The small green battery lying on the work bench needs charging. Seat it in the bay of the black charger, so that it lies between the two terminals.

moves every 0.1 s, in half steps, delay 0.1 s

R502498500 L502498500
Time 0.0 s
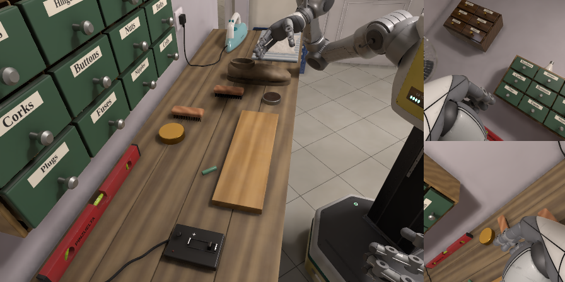C541 R543596471463531412423542548104t509490633i525612635m507613635r489613631e611640543 L561602305441518579578537550104t509510633i525388635m507387635r489387631e690582260

Ri499500500m500498500
Ri497500500m499479498r500489501
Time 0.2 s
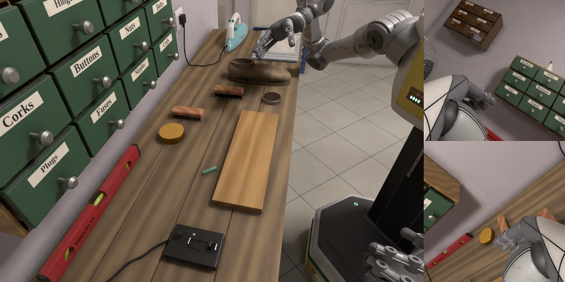C541 R543596471463531412423542548104t509490633i525612635m507613635r489613631e611640543 L561602305441518579578537550104t509510633i525388635m507387635r489387631e690582260

R502500502i494500500m498453484r499455493
Ri493500499m500441458r499437468 L502498502
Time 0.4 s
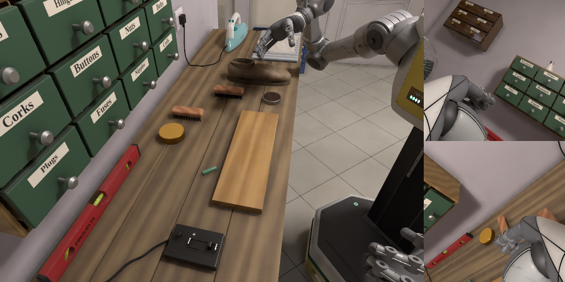C541 R543596471463531412423542548100t509490633i523612635m506600635r489606632e610640543 L561602304441518579578537550104t509510633i525388635m507387635r489387631e689582260

Rm501458454r500446443
Rm502482466r501475449
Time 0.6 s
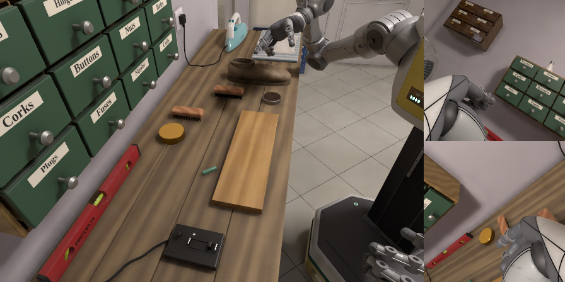C541 R543596471463531412423542548075t509490633i517612634m506551598r488548600e611640543 L561602305441518579578537550104t509510633i525388635m507387635r489387631e689582260

Rr501494476
Rm500499493r501499493
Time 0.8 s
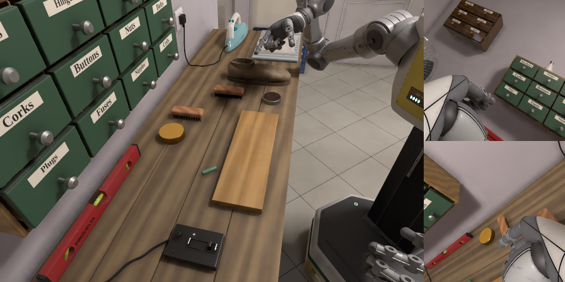C541 R543596471463531412423542548073t509490633i517612634m507547585r489543575e611640543 L561602305441518579578537550104t509510633i525388635m507387635r489387631e689582260

Rm500500495r501500497
hold
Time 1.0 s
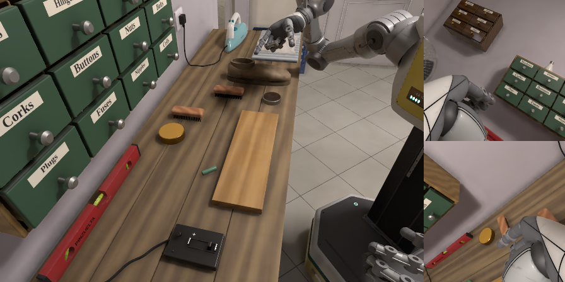C541 R543596471463531412423542548073t509490633i517612634m506547583r489542574e611640543 L561602305441518579578537550104t509510633i525388635m507387635r489387631e689582260

Rr500501498
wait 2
R502500500506502496500t501504501i500492502
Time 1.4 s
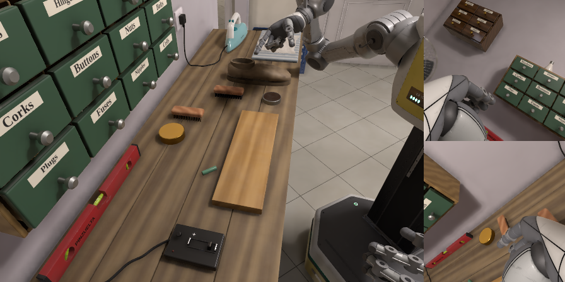C541 R543596471463531412423542548073t509490633i517612634m507547580r489543571e611640543 L561602305441518579578537550104t509510633i525388635m507387635r489387631e689582260

R500504498514504493500t501508501i499489502
R493514488525506491500t502510500i500487501
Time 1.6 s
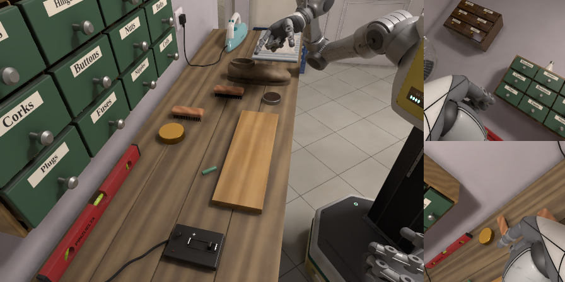C541 R543596471463533413423542548072t509491633i517611634m507547580r489543571e610639544 L561602305441518579578537550104t509510633i525388635m507387635r489387631e689582260

R483522475531508488500t502511500i500488499
R474530458533510486500t502510500i500490496
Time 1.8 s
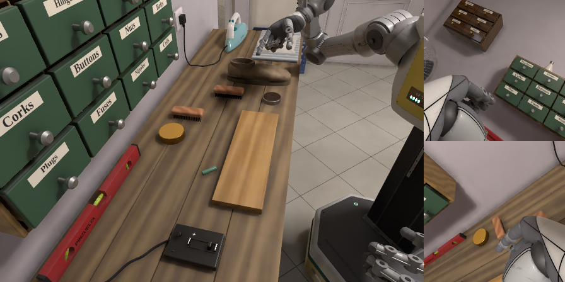C541 R541599470462543418426540555057t510499634i516599636m507547580r489543571e605627549 L561602305441518579578537550104t509510633i525388635m507387635r489387631e689582260

R467536444531512488500t502510497i500490493
R464540436529510490500t502510493i499491491
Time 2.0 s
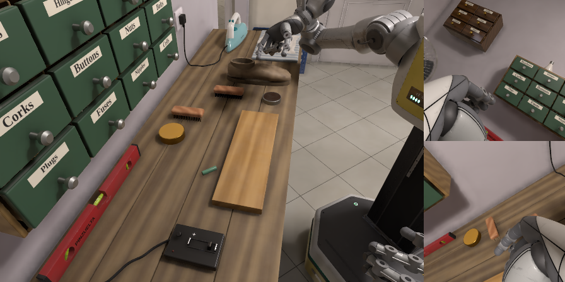C541 R539601466462552423430538560050t511504634i517593634m507547580r489543571e600621550 L561602305441518579578537550104t509510633i525388635m507387635r489387631e689582260

R464542432527508490500t503510490i500491492e399330486
R467538440520508493500t502510491i500491495e412326471 L504498500
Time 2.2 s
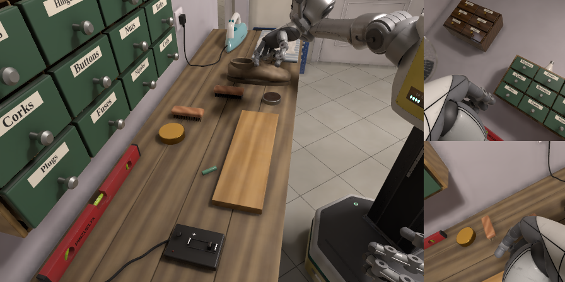C541 R535606460461561431433534567039t512511631i516587629m507547580r489543571e590607551 L561602305441518579578537550104t509510633i525388635m507387635r489387631e689582260

R473530452516508495500t502510495i500496498e422368461
R476524461512506495500t501508498i500497500e423440453
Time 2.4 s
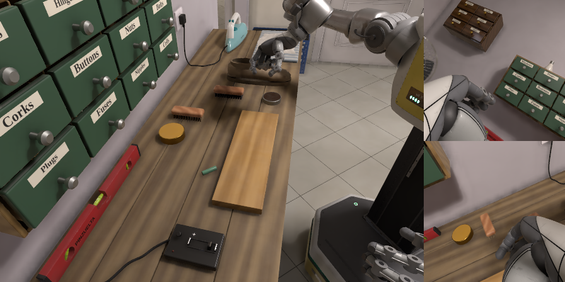C541 R530612452461568439437529572028t514519623i517580624m507547580r489543571e577583546 L561602305441518579578537550104t509510633i525388635m507387635r489387631e690582260

R474524460510504495500t500503501i500499500e413512443
R467534448512506495500t499498503i501493498m500500499r500500499e391560417
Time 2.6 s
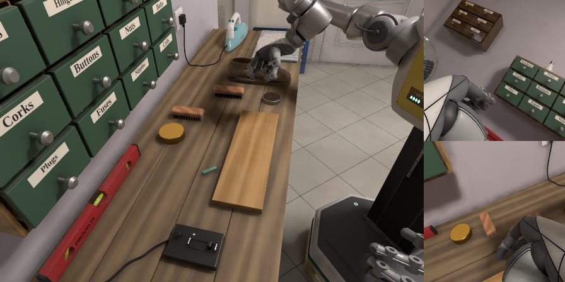C541 R529614449461571442439527574024t515523623i517579624m507547580r489543571e573581543 L561602304441518579578537550104t509510633i525388635m507387635r489387631e690582260

R458544429514506495500t499493501i500498499m500500501r501500500e382558395
R455550417518506495500t500497498i500499500m500500501r500500501e387536379
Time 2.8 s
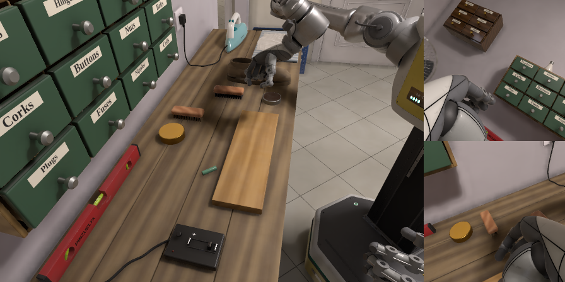C541 R524619443461575447442525577023t515522625i517575623m507547580r489543571e556589530 L561602305441518579578537550104t509510633i525388635m507387635r489387631e690582260

R455550417518508495500t501501497i500501501m500500501r500500501e405510384
R457552419518508497500t501504498e418496387
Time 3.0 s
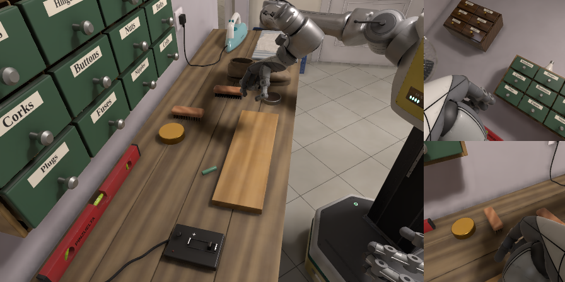C541 R519624434461579453444520580026t514519623i517576623m507547581r490543572e546590518 L561602305441518579578537550104t509510633i525388635m507387635r489387631e690582260

R456552423518508497500t501505500e433488386
R454556425518508497500t500506499i500494498m500500499r500500499e440482388
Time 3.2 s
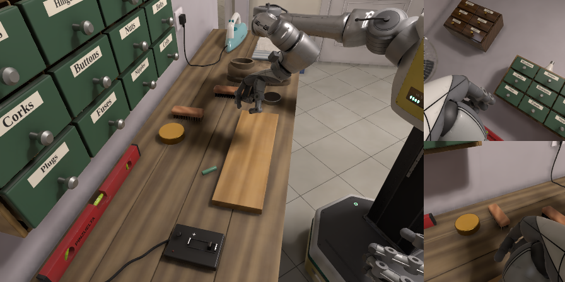C541 R514630426461582459446516583023t515522622i517576624m507547581r489543572e539589506 L561602304441518579578537550104t509510633i525388635m507387635r489387631e690582260

R452556427516508497500t501512498i502487496m500500496r500500497e453474385
R456558435516508497500t500501500i500501500m500500499r500500499e462482394
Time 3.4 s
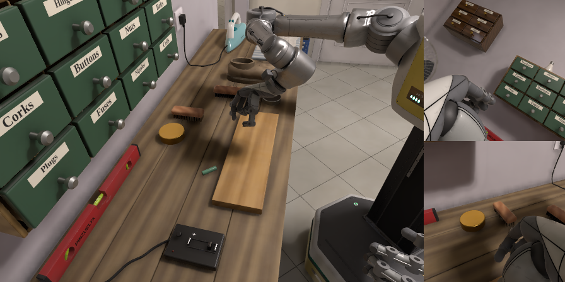C541 R509636418460585466449511585018t516526622i518573623m507547580r489543571e534587494 L561603304441518579578537550104t509510633i525388635m507387635r489387631e690582260

R459548444516508497500m500500501r500500501e470478400
R470546460514506497500e481488419
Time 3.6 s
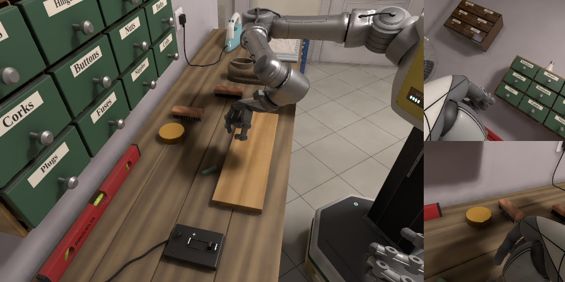C541 R504642412460588473452506587013t516529621i518571622m507547578r489543570e530584484 L561602304441518579578537550104t509510633i525388635m507387635r489387631e690582260

R478532473510506499500e486488437
R489518489506504498500e492490461
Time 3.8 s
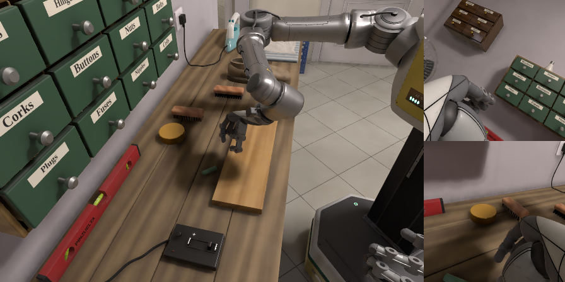C541 R501646408461589478454502589019t516526622i517575623m507547580r489543571e529583477 L561602304441517579578537550104t509510633i525388635m507387635r489387631e690581260

R498506498
hold
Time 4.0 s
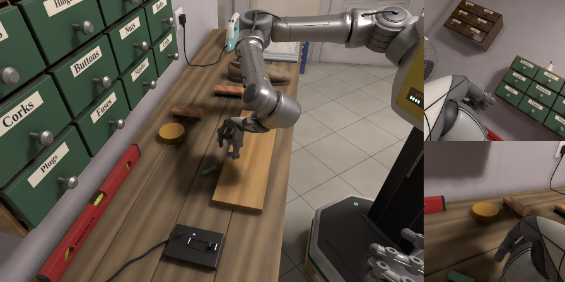C541 R499648407461590480455500589019t516526622i517576623m507547580r489543572e529582475 L561602304441518579578537550104t509510633i525388635m507387635r489387631e690582260

hold
hold
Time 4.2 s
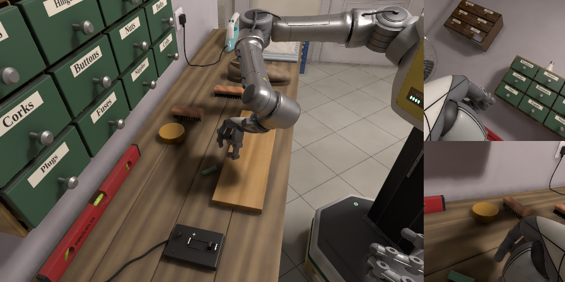C541 R500648407461590480455500589019t516526622i517576623m507547580r489543572e529582475 L561602304441518579578537550104t509510633i525388635m507387635r489387631e690581260

R500500502
R490500499500500498500t500503500i500497500
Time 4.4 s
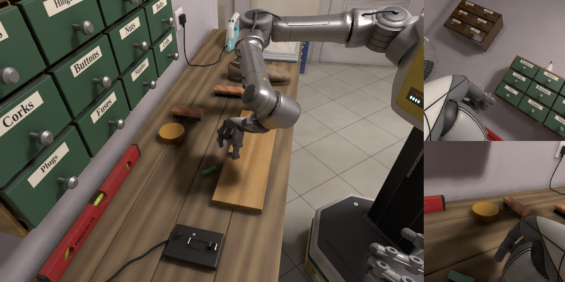C541 R499648407461590480455500589019t516526622i517576623m507547580r489543572e529582475 L561602304441518579578537550104t509510633i525388635m507387635r489387631e690581260

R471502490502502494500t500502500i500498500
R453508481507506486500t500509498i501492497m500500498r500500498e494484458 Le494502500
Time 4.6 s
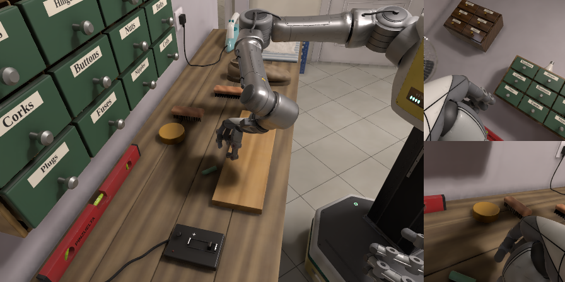C541 R497648406463591481456500590017t516527622i517574623m507547580r489543572e529582474 L561602304441518579578537550104t509510633i525388635m507387635r489387631e690581260

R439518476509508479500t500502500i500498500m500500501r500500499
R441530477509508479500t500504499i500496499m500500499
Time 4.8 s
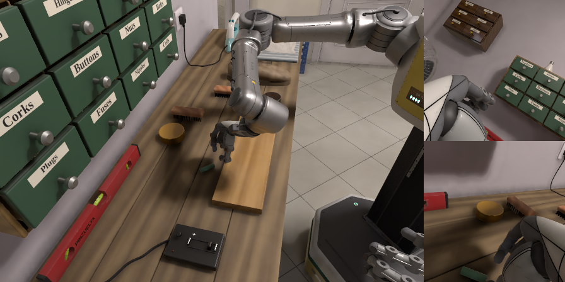C541 R493650404467593484458500591012t517531621i518571622m507547579r489544571e528581471 L561602304441518579578537550104t509510633i525388635m507387635r489387631e690581260

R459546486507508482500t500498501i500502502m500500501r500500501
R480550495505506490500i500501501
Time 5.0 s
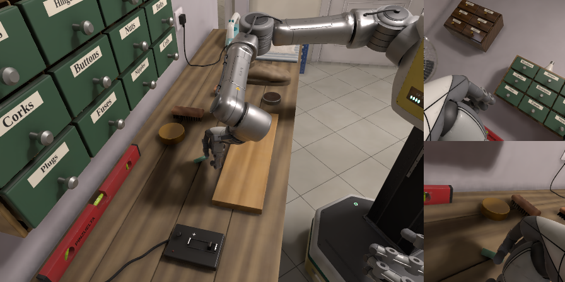C541 R487654401474596489460500592011t517531621i518571622m507547579r489543570e528582465 L561602304441518579578537550104t509510633i525388635m507387635r489387631e690581260

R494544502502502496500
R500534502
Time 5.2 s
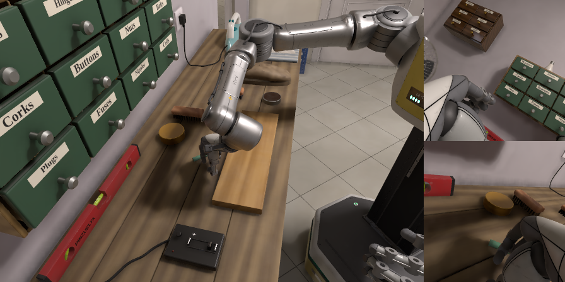C541 R485659401477597491462500593013t516530622i518572624m507547580r489543571e528585461 L561602304441518579578537550104t509510633i525388635m507387635r489387631e690581260

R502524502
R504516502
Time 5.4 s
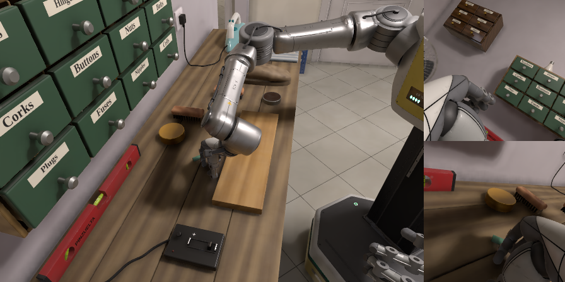C541 R485662401478597491462500592013t516530622i518572624m507547580r489543571e528587460 L561602304441518579578537550104t509510633i525388635m507387635r489387631e690581260

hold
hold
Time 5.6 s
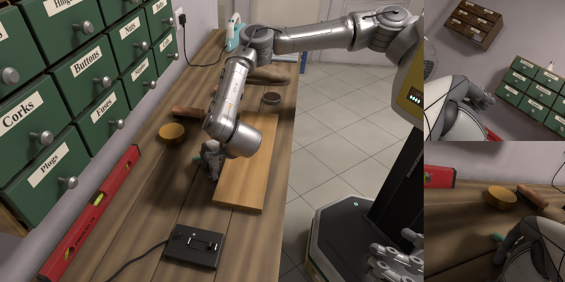C541 R485664401477597491462500592013t516530622i518572623m507547580r489543571e528588460 L561602304441518579578537550104t509510633i525388635m507387635r489387631e690581260

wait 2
R500484506t499498500i499501500
R497468512498498502500i499502500
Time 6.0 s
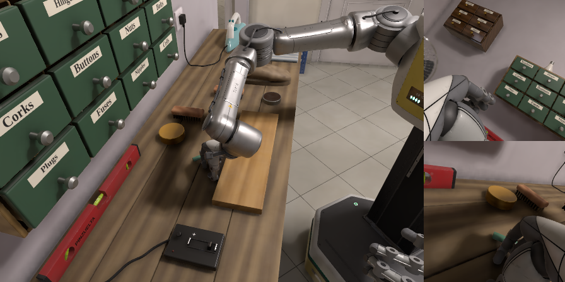C541 R485664401477597491462500592013t516530622i518572623m507547580r489543571e528588460 L561602304441518579578537550104t509510633i525388635m507387635r489387631e690581260

R490456527498496504500
R483460543498496506500
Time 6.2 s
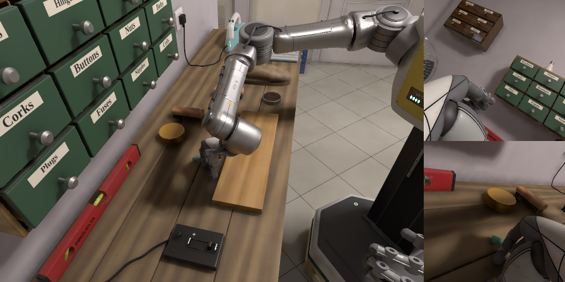C541 R485661402477597490461500592015t516529622i517573623m507547580r489543571e528586462 L561602304441518579578537550104t509510633i525388635m507387635r489387631e690581260

R479476553498496506500
R477494557496496506500i500499500
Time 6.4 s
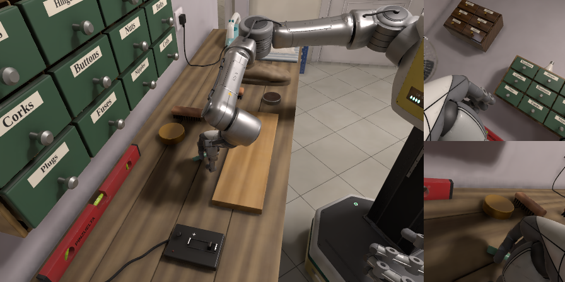C541 R483657406475596489460500592016t516528622i517574623m507547580r489543571e528583466 L561602304441517579578537550104t509510633i525388635m507387635r489387631e690581260

R479512551498496504500
R484524541498496502500
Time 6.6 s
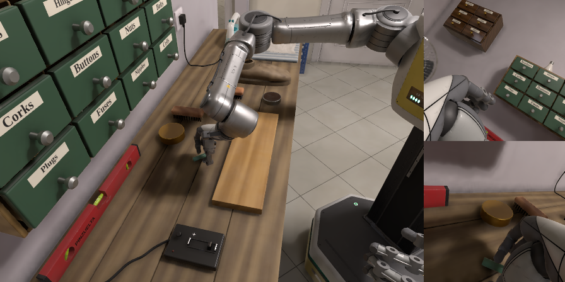C541 R481656411473596488459500591016t516528622i517574623m507547580r489543571e528582472 L561602304441518579578537550104t509510633i525388635m507387635r489387631e690581260

R492530526
R497526514500500502500
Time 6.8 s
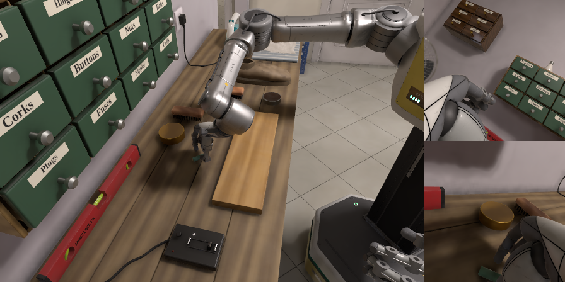C541 R478659416473595486457501590016t516528622i517573624m507547580r489543571e529584477 L561602304441518579578537550104t509510633i525388635m507387635r489387631e690581260

R500522506
R500518504
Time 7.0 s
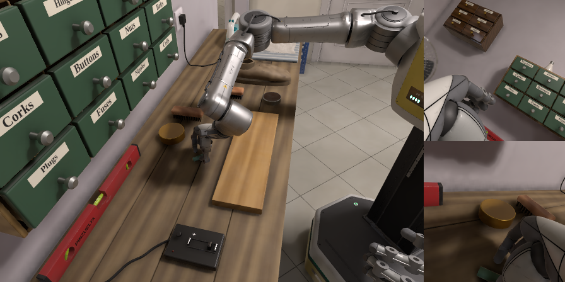C541 R478662417472595487457500590016t516528622i517573624m507547580r489543571e529585477 L561602304441518579578537550104t509510633i525388635m507387635r489387631e690581260

R502510502
hold
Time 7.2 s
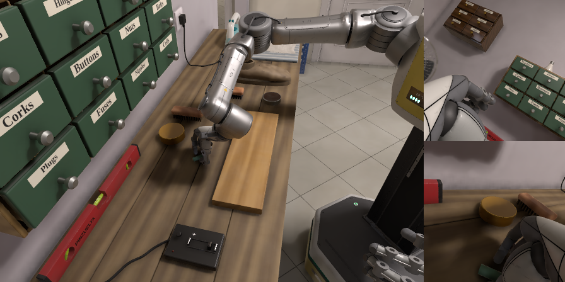C541 R478664417472595487457500590016t516528622i518573623m507547580r489543571e529586476 L561602304441518579578537550104t509510633i525388635m507387635r489387631e690581260

hold
hold
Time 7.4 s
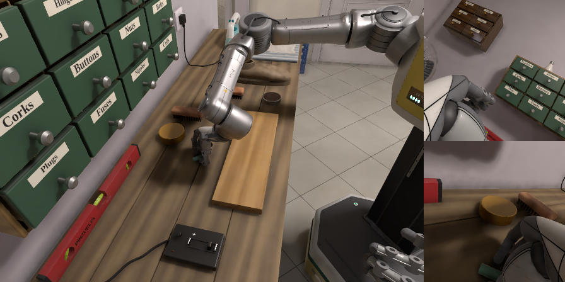C541 R478664417472595487457500590016t516528622i518573623m507547580r489543571e529586476 L561602304441518579578537550104t509510633i525388635m507387635r489387631e690581260

Rt500503500i500497500
Rt501504500i501496500
Rt501504500i501496500
Rt501504500i501496500
